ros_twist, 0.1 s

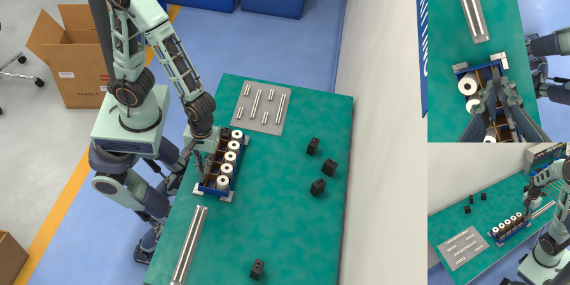R 266 -166 914, 0 0 -100, -99 16 0, 9. Base. Camera 387 -913 2000, -7 61 -79, 99 11 0

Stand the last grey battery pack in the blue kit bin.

twist: {linear: {x: 0.001, y: -0.005, z: -0.103}, angular: {x: 0.00, y: 0.00, z: 0.00}}
gripper: {position: 0.000}
cmd_vel: {linear: {x: 0.000, y: 0.000}, angular: {z: 0.00}}
